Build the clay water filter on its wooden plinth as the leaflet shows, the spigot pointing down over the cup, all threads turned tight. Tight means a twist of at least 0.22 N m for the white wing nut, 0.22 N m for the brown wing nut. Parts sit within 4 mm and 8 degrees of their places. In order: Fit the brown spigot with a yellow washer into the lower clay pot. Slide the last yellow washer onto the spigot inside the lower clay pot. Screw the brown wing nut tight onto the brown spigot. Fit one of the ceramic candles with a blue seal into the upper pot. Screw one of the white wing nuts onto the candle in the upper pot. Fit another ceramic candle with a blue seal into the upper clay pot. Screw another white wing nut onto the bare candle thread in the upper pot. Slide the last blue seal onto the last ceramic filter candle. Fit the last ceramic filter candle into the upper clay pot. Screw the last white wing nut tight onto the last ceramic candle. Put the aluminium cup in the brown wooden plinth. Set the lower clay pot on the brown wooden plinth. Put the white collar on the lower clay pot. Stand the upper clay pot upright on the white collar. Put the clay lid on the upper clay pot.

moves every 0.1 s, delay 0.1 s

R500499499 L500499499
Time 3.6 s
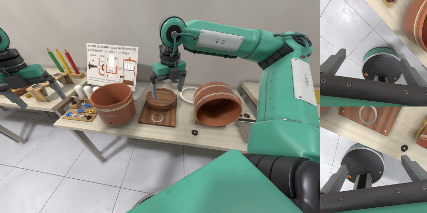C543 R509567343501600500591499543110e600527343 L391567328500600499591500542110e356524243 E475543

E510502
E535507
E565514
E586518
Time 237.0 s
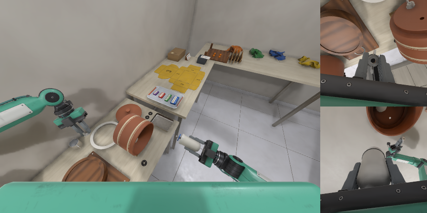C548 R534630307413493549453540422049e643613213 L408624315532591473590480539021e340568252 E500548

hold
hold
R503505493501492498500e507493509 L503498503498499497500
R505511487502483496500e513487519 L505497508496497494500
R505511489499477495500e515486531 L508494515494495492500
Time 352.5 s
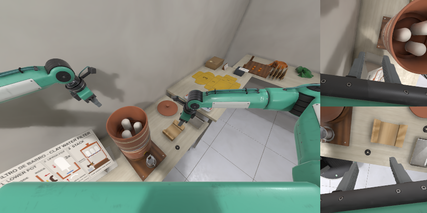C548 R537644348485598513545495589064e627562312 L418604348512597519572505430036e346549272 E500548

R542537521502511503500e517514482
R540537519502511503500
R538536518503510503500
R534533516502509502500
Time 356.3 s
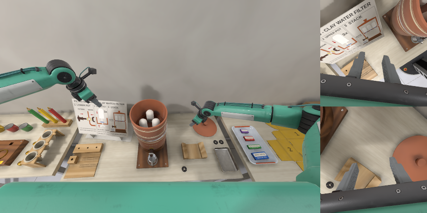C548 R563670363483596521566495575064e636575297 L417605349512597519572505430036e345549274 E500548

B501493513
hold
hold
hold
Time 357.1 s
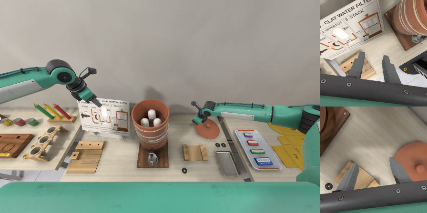C548 R563671363483596521566495575064e637575299 L417605349512597519572505430036e345549272 E500548

R538520517500510503500
R542521519501511503500
R545522520502512503500e502508495
R545522519502512503500
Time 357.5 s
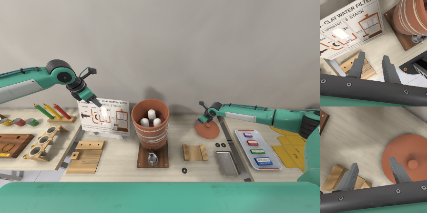C548 R580680371483595524577498564064e639578296 L417605349512597519572505430036e345549272 E500548

R544521518502511502500
R544521517502511502500
R539518515503510503500
R535516511503509502500
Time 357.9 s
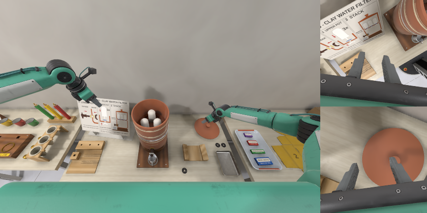C548 R596688378483594529585499552064e639583294 L417605349512597519572505430036e345549272 E500548

R526512508502506501500
R518508505502504501500
R510503503
Re497499505
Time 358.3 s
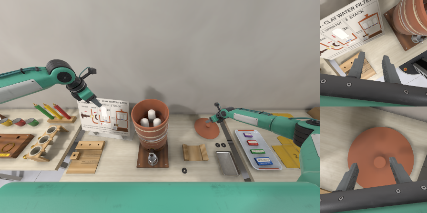C548 R609694383484593534590500543064e639587292 L417605349512597519572505430036e345549272 E500548

hold
hold
R502516499500501500500
R505532500
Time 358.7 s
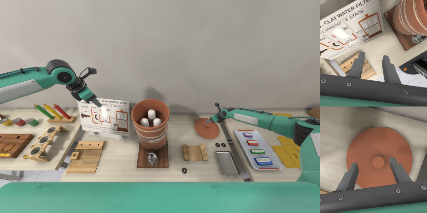C548 R610695383484593534590500543064e639587293 L417605349512597519572505430036e345549272 E500548

R505540499500501500500
R504537500
R502531499
R500522498
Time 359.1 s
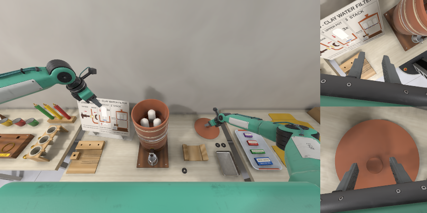C548 R612712383484593534591500542064e632598294 L417605349512597519572505430036e345549272 E500548

R500510499
R500503499500500500460
R500499500500500500460
R500499499500500500460
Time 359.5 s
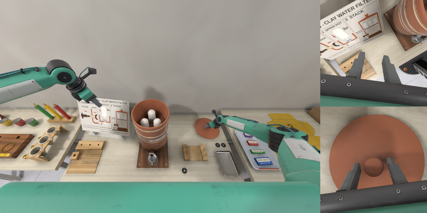C548 R612716383484593534591500542044e628603295 L417605349512597519572505430036e345549272 E500548

R500498499500500500463
R499495499
R497480499500499499500
R492461499499497499500e516470503
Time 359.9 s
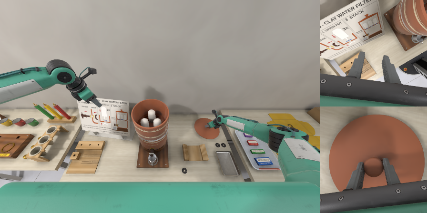C548 R611716382484593533591500542038e628603295 L417605349512597519572505430036e345549271 E500548

R481447499500495500500e519463502
R470441497500493502500e518466500
R464441497500493503500e514472500
R463442498500493504500e511475499
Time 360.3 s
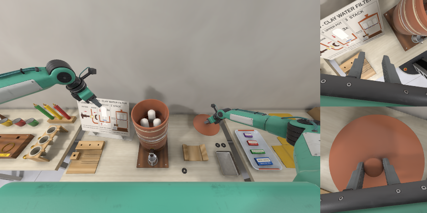C548 R602695382481593530587502549038e635589295 L417605348512597519572505430036e345549271 E500548

R462444499501493504500e507478502
R463444500501494503500e505478503
R462444500501494503500e502480505
R463443500501494503500e501480505
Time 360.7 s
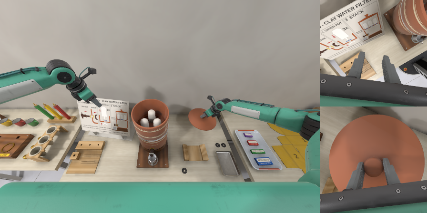C548 R586673382475593528582505557038e640578294 L417605349512597519572505430036e345549271 E500548

R463443500502494502500e498482508
R463444501502495501500e495482511
R463445502502495501500e494482511
R462445502501495501500e491481514
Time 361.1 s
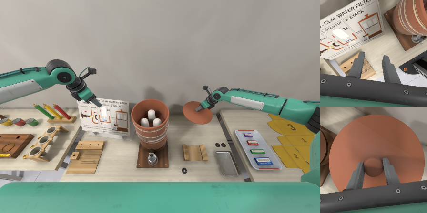C548 R571652382471592527577506563038e640570296 L417605349512597519572505430036e345549271 E500548

R462446502501496501500e489482515
R462446502501496501500e486484517
R461446502501495501500e484483518
R459449501501495501500e481481521
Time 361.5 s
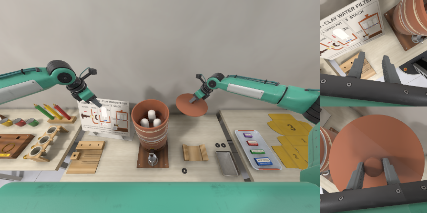C548 R555631384468592525573506568038e636563302 L417606349512597519572505430036e345549271 E500548

R456452499500495502500e479483521
R454456496500495502500e476485521
R451462493500494501500e473485522
R447471487500494500500e469487523
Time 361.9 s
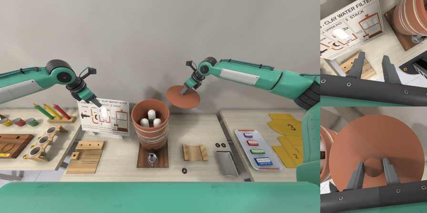C548 R539614384465591523568508573038e628555310 L417605349512597519572505430036e345549271 E500548

R444480483501494499500e468489522
R445489480502495498500e465493522
R450495479502496497500e465493520
R457500479502496497500e467494517
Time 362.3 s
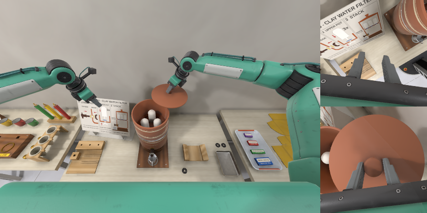C548 R512606377466592520561505579038e614550320 L417605348512597519572505430036e346549271 E500548

R468502482502497497500e473497513
R477501486502498498500e480498509
R489499492501498499500e488499505
Re495500502
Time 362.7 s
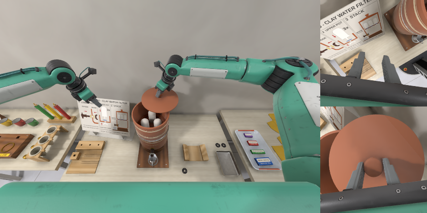C548 R499608371470593521558500581038e603548325 L418605348512597519572505430036e346549271 E500548

hold
hold
hold
hold
R495497488
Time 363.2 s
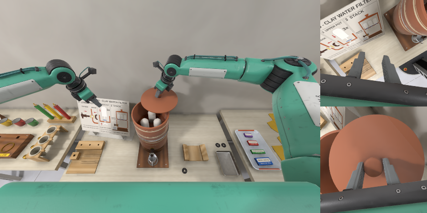C548 R498608371470593521558500582038e602547326 L418605348512597519572505430036e346549271 E500548

R489498479
R486498474
R485497474
R485498474
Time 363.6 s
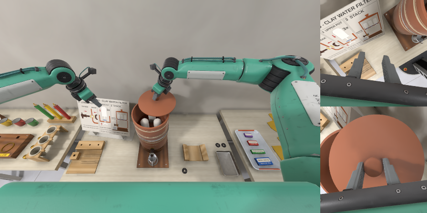C548 R494608364470593521558500582038e600547326 L417605348512597519572505430036e346549271 E500548

R486499475e487496504
R487500476
R489501478
R493506484500500500500
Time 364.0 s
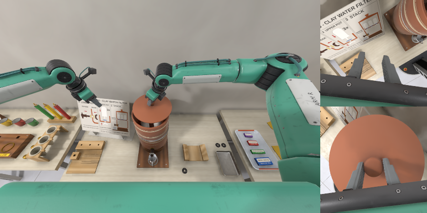C548 R488609356470593521558500582038e595546328 L418605348512597519572505430036e346549271 E500548

R498510493
R501508498
R502504499
R502501498
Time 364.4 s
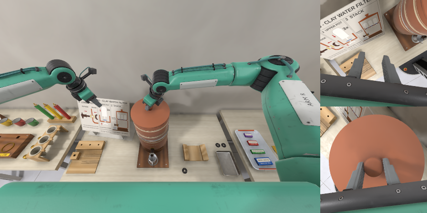C548 R485614351470593521558500582038e593548329 L418605349512597519572505430036e346549271 E500548

R502500498
R501499498
hold
hold
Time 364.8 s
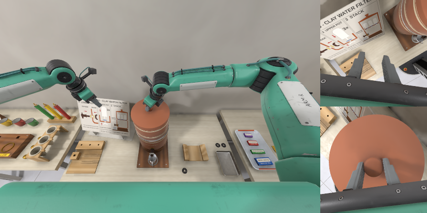C548 R485615351469593521558501582038e593550329 L418605349512597519572505430036e346549271 E500548

R502498498
R501501498501500499525
hold
R502501499
